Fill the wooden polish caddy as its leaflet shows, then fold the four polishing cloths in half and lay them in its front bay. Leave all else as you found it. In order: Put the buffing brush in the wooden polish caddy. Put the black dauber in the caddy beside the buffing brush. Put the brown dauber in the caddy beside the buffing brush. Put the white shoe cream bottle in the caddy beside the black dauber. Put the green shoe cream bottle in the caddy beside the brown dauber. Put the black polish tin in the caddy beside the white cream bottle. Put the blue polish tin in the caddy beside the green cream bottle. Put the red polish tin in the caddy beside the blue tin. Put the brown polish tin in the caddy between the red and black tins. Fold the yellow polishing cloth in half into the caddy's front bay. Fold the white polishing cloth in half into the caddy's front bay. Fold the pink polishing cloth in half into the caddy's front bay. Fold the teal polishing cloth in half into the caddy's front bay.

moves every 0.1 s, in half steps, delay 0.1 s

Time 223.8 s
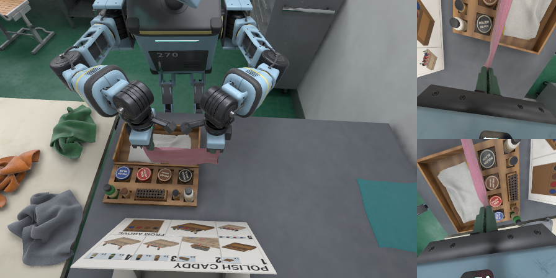C556 R457647338500600500498500400002e397610383 L506647336500600500503500600002e553611395

B503472500
B503474500
B503476500
B503479500
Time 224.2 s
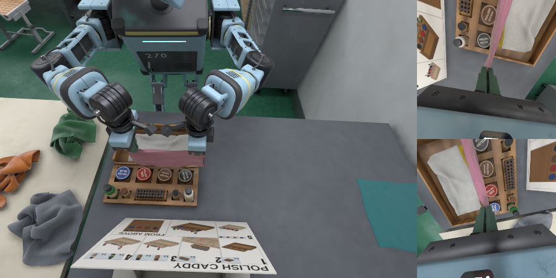C556 R446647336500600500498500400002e386610381 L495647334500600500503500600002e541611393

B503481500
B502483500
B502486500
B501489499
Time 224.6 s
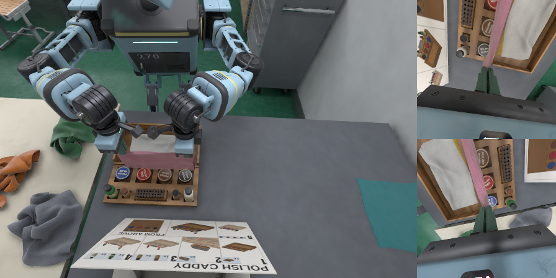C556 R438647334500600500498500400002e378611379 L487647332500600500503500600002e534611391

B501491500
B501494500
B501497500
hold
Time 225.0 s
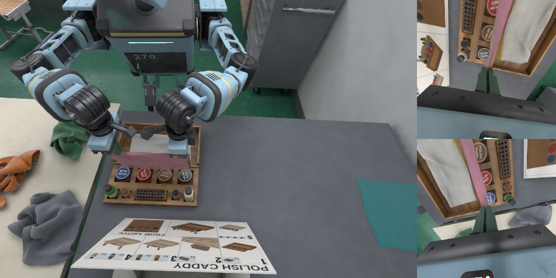C556 R435647333500600500497500400002e376610379 L484647332500600500503500600002e531611391

hold
hold
hold
hold
